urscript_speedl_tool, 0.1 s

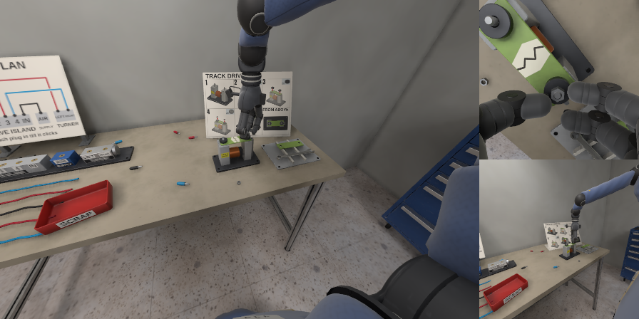R 34 314 518, 0 100 0, 44 0 90, 12, tips 0 -19 159, 15 17 161, -15 13 159. Base. Head -14 40. Camera 433, 0 64 76, 100 0 0

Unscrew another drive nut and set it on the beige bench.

speedl(in_tool([0.002, -0.014, 0.000, 0.00, 0.00, 1.09]), a=5)
rq_move(235)
set_thumb([0.000, 0.000, 0.000])
set_index([0.000, 0.000, 0.000])
set_middle([0.000, 0.015, 0.004])
set_base([0.000, 0.000, 0.00])
set_head([0.00, 0.00])
